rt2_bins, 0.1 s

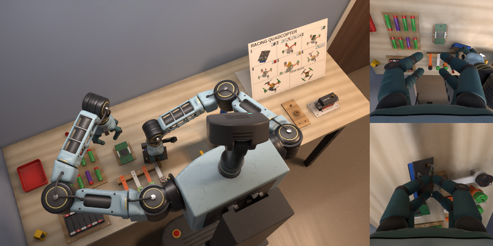R 363 119 63, 0 0 -100, -97 23 0, 2, tips 19 -9 131, 19 9 131, -19 9 131, -19 -9 131. L 425 280 269, 0 0 -100, 0 -100 0, 31, tips 19 24 131, 19 -23 131, -19 -23 131, -19 24 131. Base. Camera -225 320 1477, 42 -24 -88, -44 -90 3

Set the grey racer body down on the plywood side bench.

0 131 127 128 128 128 128 249 128 128 128 128 128 128 128 128 128 128 128 128 128 128 128 128 128 128 184 128 128 128 128 128 128 128 128 128 128 128 128 128 128 128
